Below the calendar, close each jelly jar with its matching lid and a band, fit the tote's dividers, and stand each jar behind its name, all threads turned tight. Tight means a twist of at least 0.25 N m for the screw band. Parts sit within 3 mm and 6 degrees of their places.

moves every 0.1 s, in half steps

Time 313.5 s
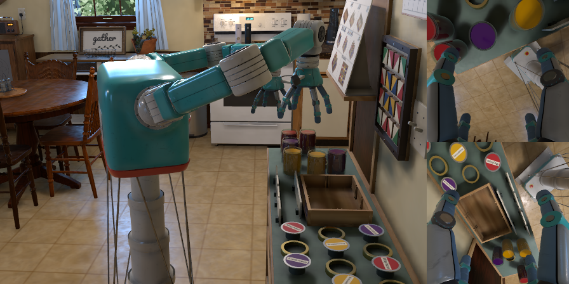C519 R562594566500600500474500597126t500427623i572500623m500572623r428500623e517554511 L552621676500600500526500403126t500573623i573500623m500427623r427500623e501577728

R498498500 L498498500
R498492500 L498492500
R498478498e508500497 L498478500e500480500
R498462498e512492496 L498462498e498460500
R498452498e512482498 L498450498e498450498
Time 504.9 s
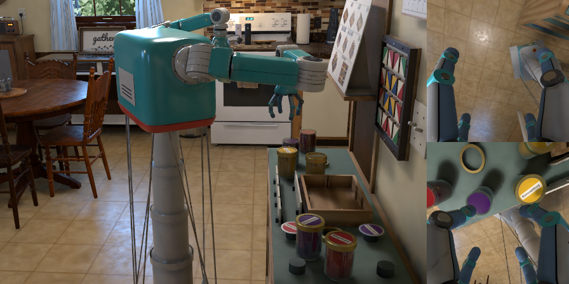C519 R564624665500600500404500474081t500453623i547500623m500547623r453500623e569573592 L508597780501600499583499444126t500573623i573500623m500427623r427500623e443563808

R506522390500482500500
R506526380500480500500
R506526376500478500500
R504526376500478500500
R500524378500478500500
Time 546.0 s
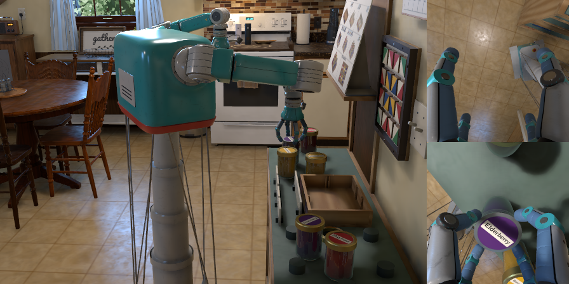C519 R572650677500600500516500401064t500462623i538500623m500539623r461500623e569577607 L508597780501600500583499444126t500573623i573500623m500427623r427500623e443563808

Ri498500500
Ri499500500m500499500r501500500
Rt500499500i501500500m500501500r499500500
Rt500497500i502500500m500502500r498500500
Rt500496500i504500500m500504500r496500500
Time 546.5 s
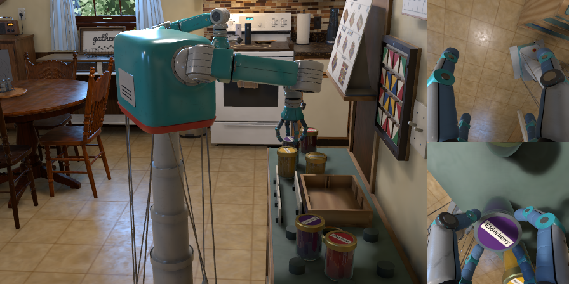C519 R572650677500600500516500401067t500460623i539500623m500540623r460500623e569577607 L508597780501600500583499444126t500573623i573500623m500427623r427500623e443563808

Rt500495500i505500500m500505500r495500500
Rt500496500i505500500
hold
R498494498
R498482494
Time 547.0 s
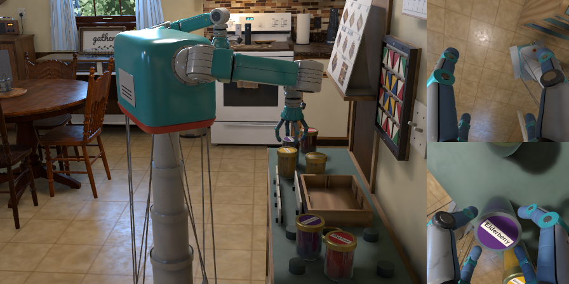C519 R571650676500600500516500401075t500456623i544500623m500544623r456500623e569577607 L508597780501600500583499444126t500573623i573500623m500427623r427500623e443563808

R498468488500502500500t500496500i504500500m500504500r496500500
R498458466500510500500t500494500i506500500m500506500r494500500
R498456442500518500500t500494500r494500500
R498464414500522500500
R500474390500526500500
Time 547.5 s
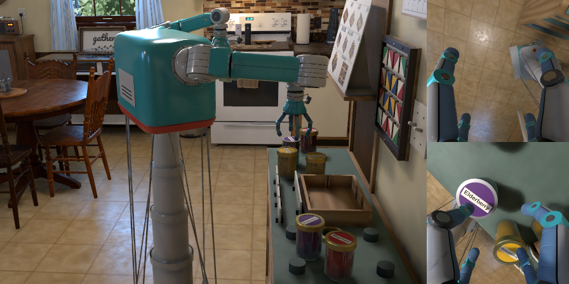C519 R572640661500600500502500400087t500449623i550500623m500550623r450500623e570570593 L508597780501600499583499444126t500573623i573500623m500427623r427500623e443563808

R504484378500528500500
R506494376500528500500
R506500376500526500500
R506504374498526502500e448468398
R506506372498526502500
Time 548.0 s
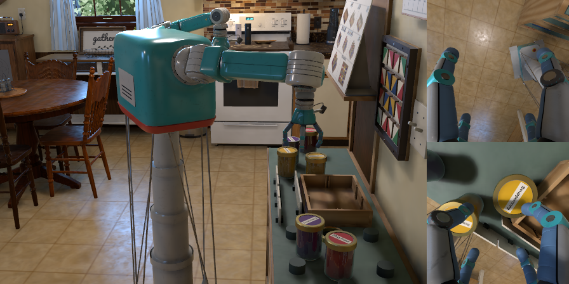C519 R574640627500600500476500403087t500449623i550500623m500550623r450500623e559563563 L508597780501600499583499444126t500573623i573500623m500427623r427500623e443563808

R506506374500526500500
R506508376500526500500
R508506376500526500500
R508506374500526500500
R508506374500526500500
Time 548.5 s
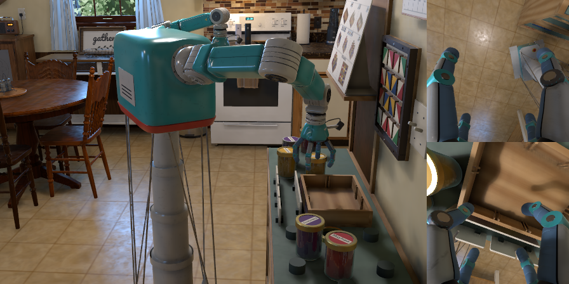C519 R576643592500600501453501412087t500449623i550500623m500550623r450500623e540554542 L508597780500600499583499444126t500573623i573500623m500427623r427500623e443563808

R506508374500526500500
R506508374498526500500
R506512374498526500500
R506516378500526500500
R502522384500524500500
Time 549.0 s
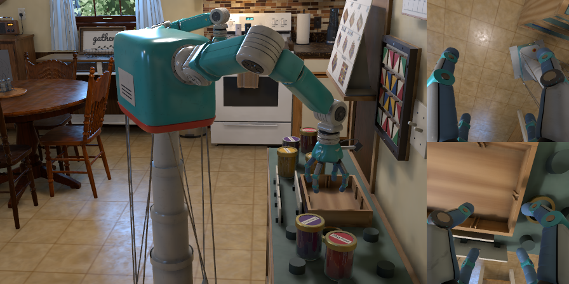C519 R578647558500600500433500426087t500449623i550500623m500550623r450500623e527547535 L508597780501600500583499444126t500573623i573500623m500427623r427500623e443563808

R500526390500522500500
R498526408500518500500
R496524428500514498500
R496520448500510500500
R496514466500506500500
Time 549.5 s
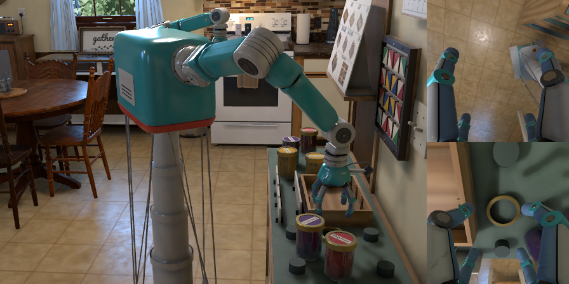C519 R577653537500600501423500436087t500449623i550500623m500550623r450500623e526548535 L508597780501600500583499444126t500573623i573500623m500427623r427500623e443563808

R498506484
hold
hold
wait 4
R500500500
hold
